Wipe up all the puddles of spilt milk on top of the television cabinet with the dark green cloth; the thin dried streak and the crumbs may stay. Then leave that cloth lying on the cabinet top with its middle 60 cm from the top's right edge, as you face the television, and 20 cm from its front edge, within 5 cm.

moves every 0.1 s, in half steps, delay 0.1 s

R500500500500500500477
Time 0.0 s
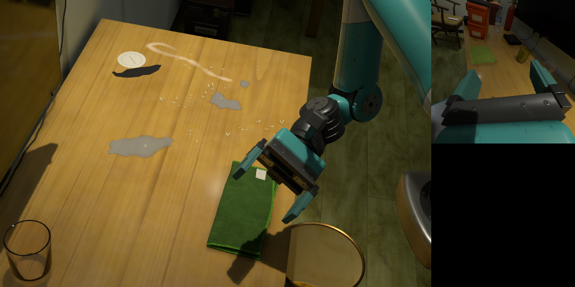C543 R535686422446512417421459545094e571617484

R500502500500500498500
R500506500501500492500
R498514500502502486500
R496522501503504477500
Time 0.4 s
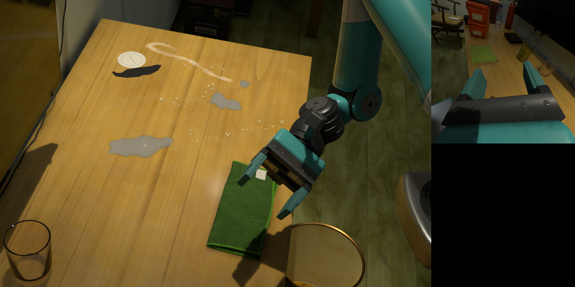C543 R535689422446517417418465546071e571616484

R496526501504506471500
R498530502505508467500
R499532504505508467500
R499532506505510465500
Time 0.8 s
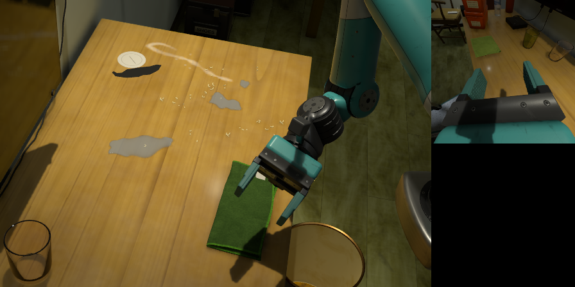C543 R535694422447530421415481549071e569613481

R499532508505512465500
R499530510505514467500
R498530514508514469500
R500530516508516469500
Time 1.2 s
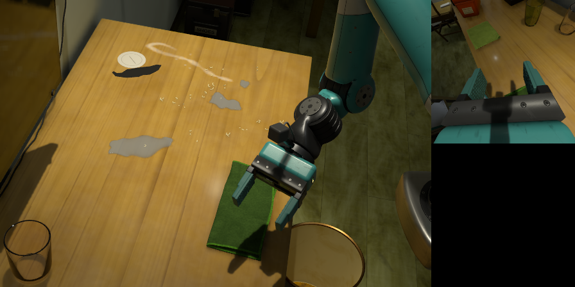C543 R534702425450549428419502558071e568609477

R501530518510518470500
R501528518510518472500
R499526522510520472500
R500526526510522472500
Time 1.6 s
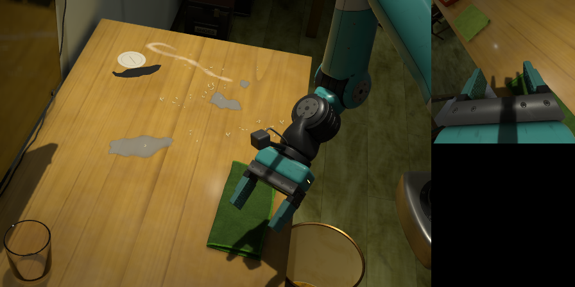C543 R534707429452562438428513569071e566605473

R500524528510524474500
R500522528511524476500
R500520530513526478500
R499518535513528480500
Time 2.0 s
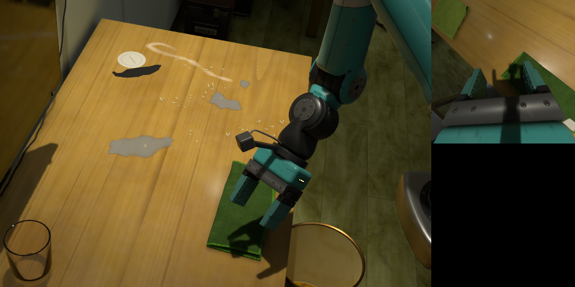C543 R534713436455577455448519584071e565601469

R499516536514528482500
R498514539514528486500
R498512541514530488500
R498510543514530488500
